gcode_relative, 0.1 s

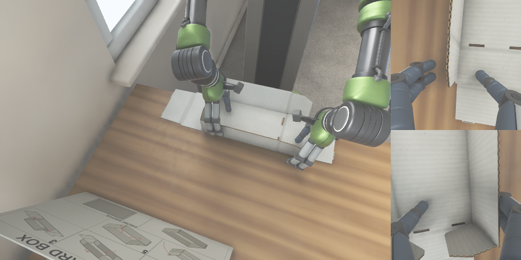R 439 -57 32, 22 28 -94, 97 0 22, 92, tips 0 -54 146, 12 54 147, -12 54 146. L 477 162 32, 14 -34 -93, -99 0 -15, 64, tips 0 41 146, 12 -40 147, -12 -40 147. Base. Camera 871 96 704, -47 -27 -84, -36 93 -10

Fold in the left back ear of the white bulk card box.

T1 G91 G1 X0.0 Y0.0 Z0.0 A0.0 B0.0 C0.0 S93.7
T2 G91 G1 X-12.9 Y-1.2 Z0.0 A0.0 B0.9 C0.0 S50.6
T2 M100 (thumb) 0.0 -0.9 0.2
T2 M100 (index) 0.0 1.5 0.1
T2 M100 (middle) 0.0 1.5 0.2
